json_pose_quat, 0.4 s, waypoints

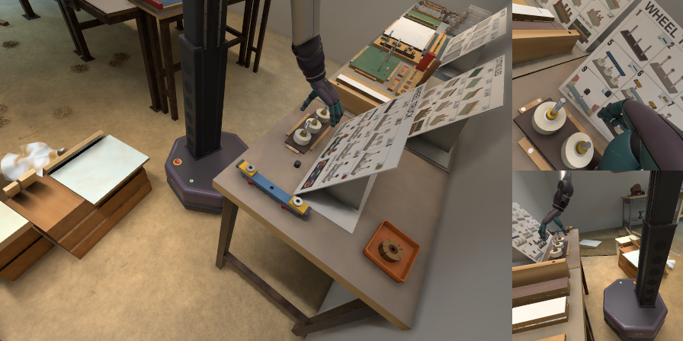R 462 101 907, 0 0 -100, 87 50 0, 96, tips 15 -9 124, 21 103 125, 4 104 125, -13 104 122, -28 101 104. Base. Camera 790 -553 1412, -39 49 -78, 62 77 17
{"arm": {"position": [0.462, 0.101, 0.907], "rotation": [0.000, -0.500, -0.866, -0.002], "gripper": 0.096, "thumb": [0.015, -0.009, 0.124], "index": [0.021, 0.103, 0.125], "middle": [0.004, 0.104, 0.125], "ring": [-0.013, 0.104, 0.122], "little": [-0.028, 0.101, 0.104]}, "base": [0.000, 0.000, 0.000]}

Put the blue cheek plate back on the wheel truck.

{"arm": {"position": [0.472, 0.076, 0.928], "rotation": [0.037, -0.609, -0.791, -0.048], "gripper": 0.053, "thumb": [0.015, 0.016, 0.124], "index": [0.021, 0.079, 0.125], "middle": [0.004, 0.083, 0.125], "ring": [-0.013, 0.083, 0.122], "little": [-0.028, 0.081, 0.109]}, "base": [0.001, -0.001, 0.001]}
